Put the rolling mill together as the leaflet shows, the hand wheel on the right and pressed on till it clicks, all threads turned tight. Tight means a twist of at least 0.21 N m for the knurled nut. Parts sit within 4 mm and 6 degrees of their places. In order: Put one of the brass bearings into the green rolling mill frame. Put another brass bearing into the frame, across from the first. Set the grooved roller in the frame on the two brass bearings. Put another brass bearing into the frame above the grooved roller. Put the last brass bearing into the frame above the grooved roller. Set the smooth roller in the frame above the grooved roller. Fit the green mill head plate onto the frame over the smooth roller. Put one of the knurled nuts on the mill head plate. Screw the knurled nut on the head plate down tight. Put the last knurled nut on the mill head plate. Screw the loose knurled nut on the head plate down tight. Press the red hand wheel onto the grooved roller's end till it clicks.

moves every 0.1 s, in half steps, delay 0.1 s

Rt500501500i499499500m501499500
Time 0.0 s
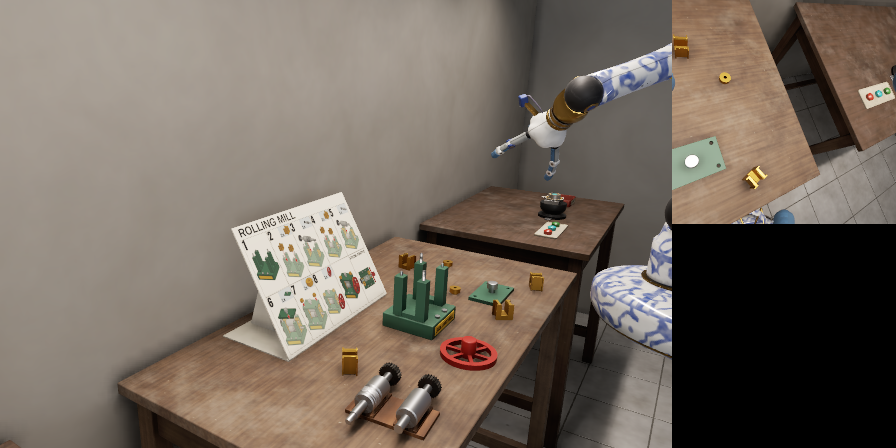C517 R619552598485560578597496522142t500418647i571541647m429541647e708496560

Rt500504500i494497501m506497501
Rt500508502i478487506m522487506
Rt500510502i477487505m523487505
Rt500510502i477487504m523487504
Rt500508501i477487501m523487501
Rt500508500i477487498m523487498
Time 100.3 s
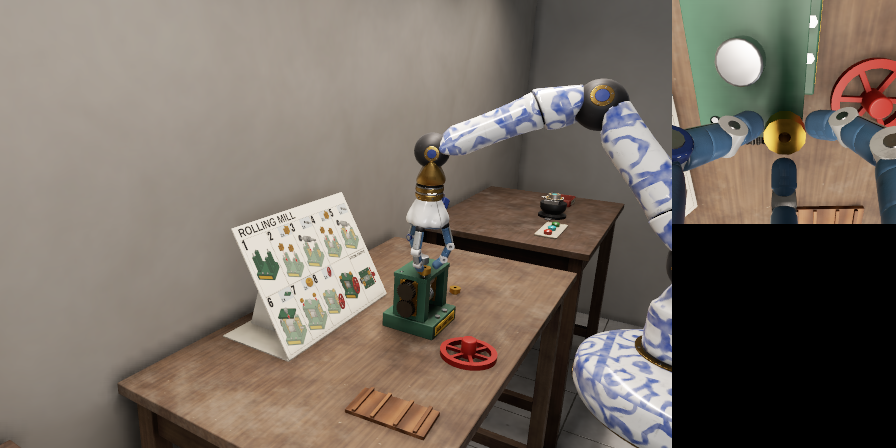C517 R551607541500600505557504418032t500476646i521512647m479512647e625518519

R500514500500408497500e508520529
R500506500502456499500e504510515
hold
R500500500500500500500
R500500500
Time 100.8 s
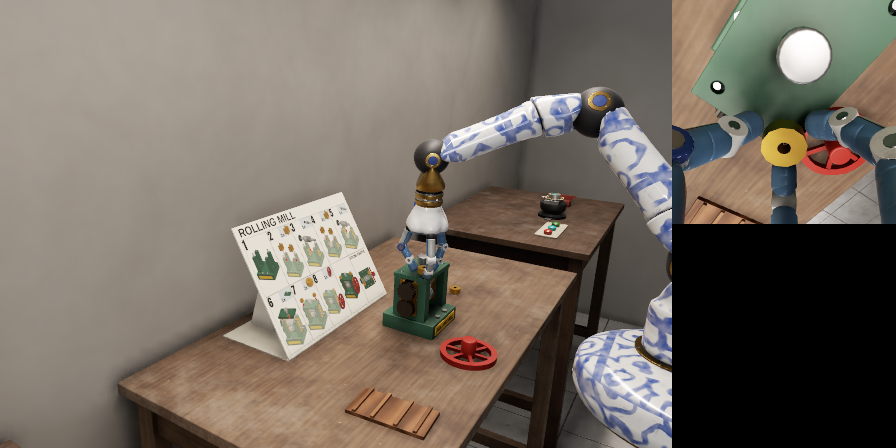C517 R551610541500600505590502457032t500476646i521512647m479512647e627522524

hold
R500500497t500504500i496497500m504497500
R502500496500504500500
R501500494500506500500t500504500i496497500m504497500
R500498497500506500500t500499500i498499500m502499500
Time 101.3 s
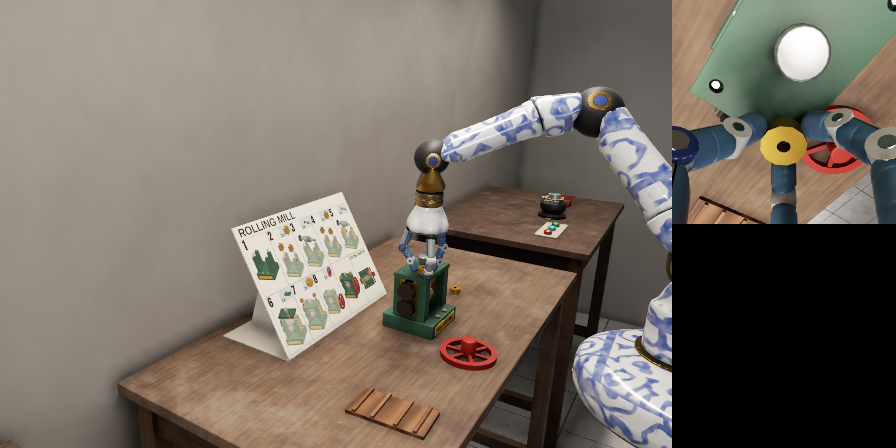C517 R551610541500600505589502455027t500479647i519510647m481510647e627522524

R500500497498526501500t500506497i492496496m507496496
R499500498500566503500t500511495i485492492m513493493
R499500498501596504500t500513494i484492491m514491492
R497498500501606504500t500513494i483492491
R497498500501606504500t500514494i482490490m514490492
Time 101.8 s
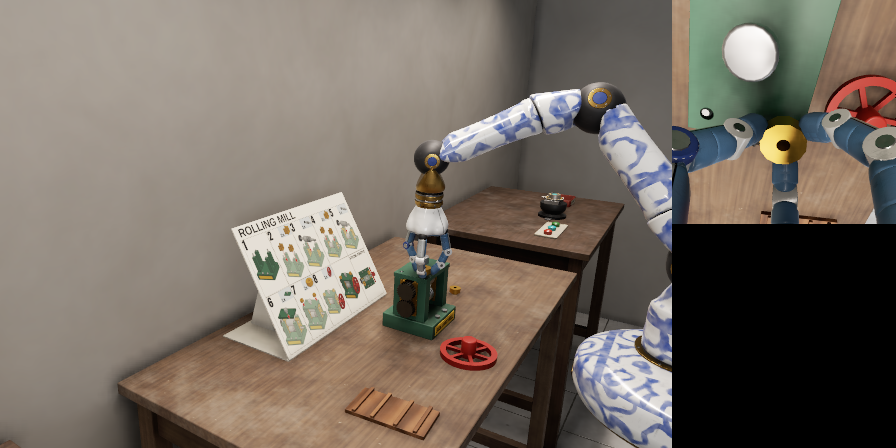C517 R551610540500600505555504417023t500479646i517509646m485510646e625520521

R497498500501606504500t500516493i481489489m516489490
R497498500499608506500
R498498501499608506500
R498498501501606504500
R498498501501606504500
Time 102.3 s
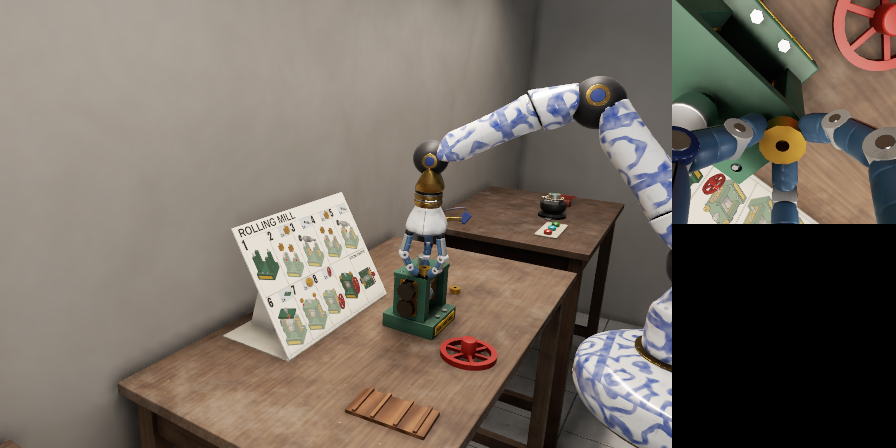C517 R550610541500600505460504408022t500480646i517509646m485509646e622516514

R498498501501606504500
R500498500499606506500m515488491
R500498500499606506500
R500498500501606504500
R500500500501606504500
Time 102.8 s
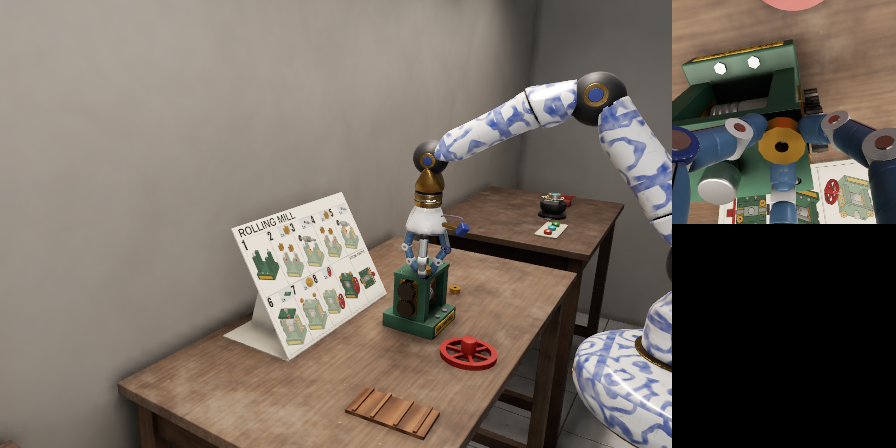C517 R550610541500600505402501482022t500479646i516509645m484509646e618515508

R501500502501606504500t500516492i484488490m517488489
R501500502501606504500
R501500502501606504500e494498487
R500500500499608506500
R502500499499608506500
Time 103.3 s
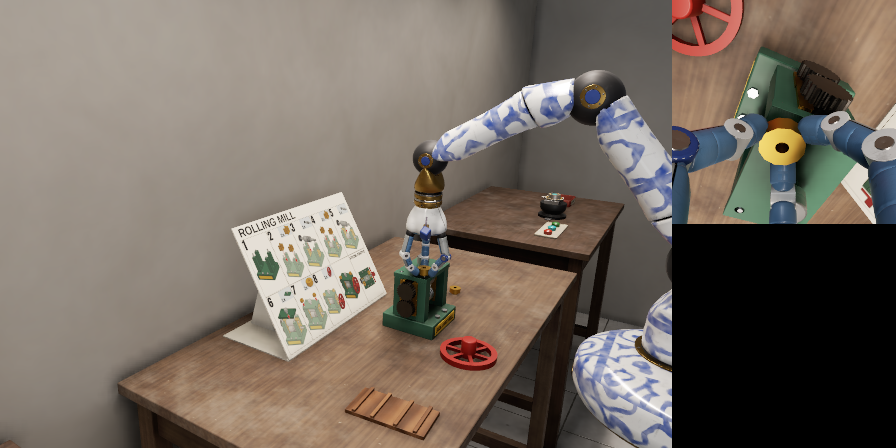C517 R551610541501600505430497572022t500480646i516510645m483509646e615514503

R502500499501606504500
R502500499501606504500
R502500499501606504500
R502500499501606504500i484486490
R500500497503606503500
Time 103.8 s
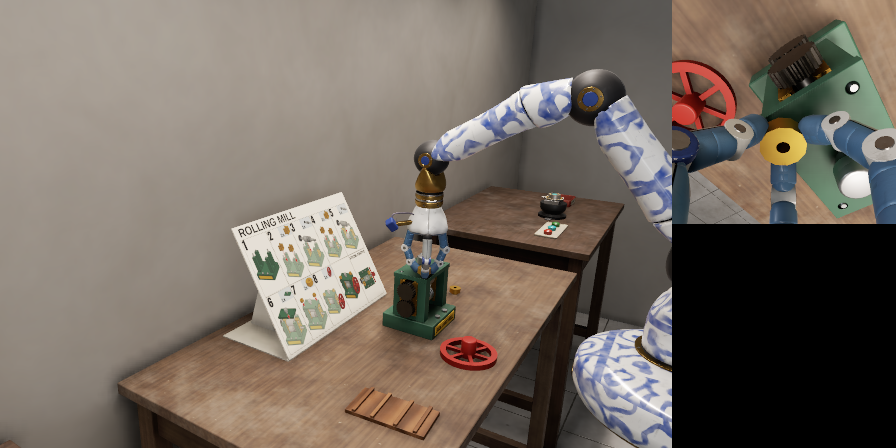C517 R551610541500600504521496598022t500480645i516510646m484509646e613513498

R500500497503606503500
R500500497501608504500
R500500497501608504500
R500500497501606504500
R497500497501606504500
